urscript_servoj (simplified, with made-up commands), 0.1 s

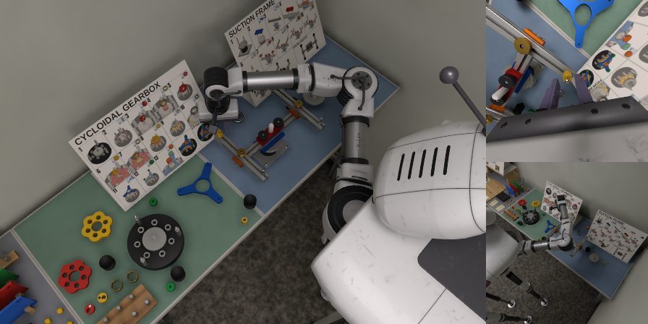R joints 58 103 -87 107 -77 89 88, 717 -31 174, 0 0 -100, 63 77 0, 30. Torso joints 682. Base. Camera 217 385 1227, 31 -33 -89, -71 -71 1
servoj([1.0181, 1.7929, -1.5132, 1.8659, -1.3426, 1.5588, 1.5379])
rq_move(186)
set_torso([0.682])
set_base([0.000, 0.000, 0.0000])

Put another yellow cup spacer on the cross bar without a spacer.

servoj([1.0413, 1.8481, -1.4417, 1.8390, -1.2695, 1.6161, 1.5165])
rq_move(179)
